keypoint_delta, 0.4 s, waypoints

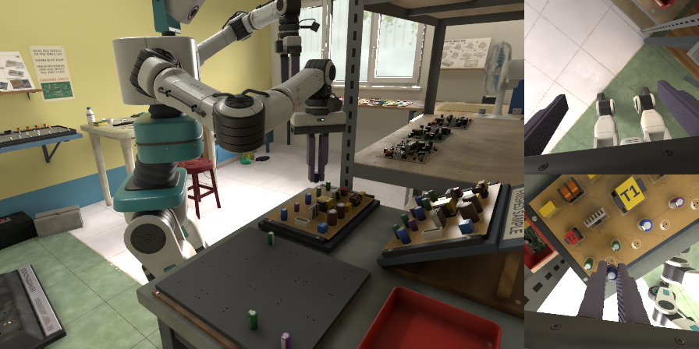R 131 290 786, -1 100 -1, -99 -1 -13, 14. L 90 98 1109, 0 100 0, 16 0 -99, 128. Base. Camera 1217, -1 34 94, 100 4 0

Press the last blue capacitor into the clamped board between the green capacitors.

R500519501488500499515501503 L500500500 B500500500
